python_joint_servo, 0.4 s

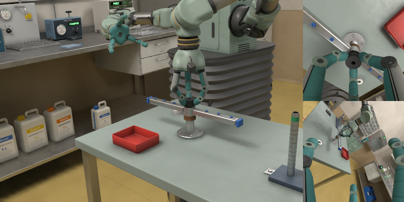R joints 90 70 -94 127 -11 22 149, 425 -102 243, 22 97 -7, 88 -17 44, 142, tips 0 -82 147, 71 41 147, -71 41 147. L joints -48 135 35 97 -84 79 3, 498 347 110, 0 0 -100, 99 -12 0, 25, tips 0 20 146, 18 -10 146, -18 -11 146. Torso joints 258. Camera 1117 1063 421, -53 -79 -31, -82 58 -5
right.servo_j([1.566, 1.219, -1.643, 2.224, -0.190, 0.391, 2.608])
right.gripper.move(0.142)
right.move_thumb(0.000, -0.082, 0.147)
right.move_index(0.071, 0.041, 0.147)
right.move_middle(-0.071, 0.041, 0.147)
left.servo_j([-0.837, 2.358, 0.604, 1.687, -1.468, 1.373, 0.044])
left.gripper.move(0.025)
left.move_thumb(0.000, 0.020, 0.146)
left.move_index(0.018, -0.010, 0.146)
left.move_middle(-0.018, -0.011, 0.146)
torso.move(0.258)

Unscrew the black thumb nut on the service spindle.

right.servo_j([1.570, 1.220, -1.645, 2.225, -0.191, 0.391, 2.612])
left.servo_j([-0.816, 2.377, 0.567, 1.690, -1.435, 1.348, 1.099])
left.gripper.move(0.011)
left.move_thumb(0.000, 0.006, 0.140)
left.move_index(0.000, -0.001, 0.136)
left.move_middle(-0.002, -0.001, 0.137)
torso.move(0.257)
